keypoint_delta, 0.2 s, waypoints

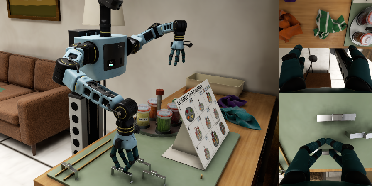R -38 550 824, 0 100 0, 84 0 -54, 0, tips 19 -5 131, 19 7 131, -19 17 131, -19 -17 131. L 245 302 1585, 0 100 0, -52 0 -86, 112, tips 19 66 131, 19 -66 131, -19 -66 131, -19 66 131. Base. Camera 611, 1 31 95, 100 -3 0

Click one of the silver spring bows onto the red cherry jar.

R500485499t500502499i500495498m500495499r500505499 L500500500 B500500500
